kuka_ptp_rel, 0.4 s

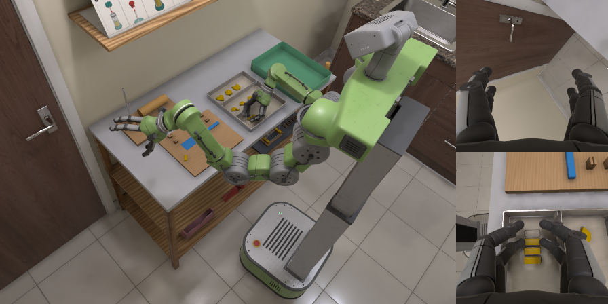R joints 12 -26 80 35 73 -113 32, 479 -128 888, 7 59 -81, 99 -11 0, 25, tips 18 -20 146, 18 20 147, -18 21 147, -18 -21 147. L joints 30 17 42 91 137 124 134, 591 492 1218, 66 38 -65, -58 -29 -76, 126, tips 18 74 147, 18 -74 147, -18 -74 147, -18 74 147. Torso joints 768. Base. Camera -69 919 2190, 31 -50 -81, -78 -62 8

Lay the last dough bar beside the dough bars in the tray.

R: PTP_REL {A1 -5.45, A2 -2.96, A3 6.42, A4 2.18, A5 -1.68, A6 2.85, A7 10.92}
R: GRIP(24.5)
L: PTP_REL {A1 -0.03, A2 0.07, A3 -0.05, A4 -0.08, A5 0.01, A6 -0.05, A7 0.04}
